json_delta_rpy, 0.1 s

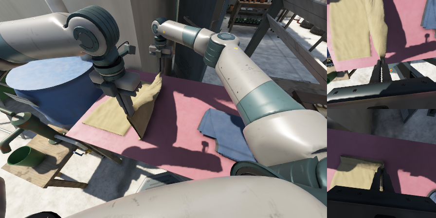R 790 -141 133, 0 0 -100, -50 -87 0, 8. L 402 60 240, 0 0 -100, -49 -87 0, 5. Base. Head -12 52. Camera 130 -16 576, 60 -13 -79, -21 -98 0

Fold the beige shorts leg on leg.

{"right": {"position": {"x": 2.0, "y": 5.1, "z": 1.3}, "grip": 0.04}, "left": {"position": {"x": 6.0, "y": 9.4, "z": 3.8}, "grip": 0.02}}
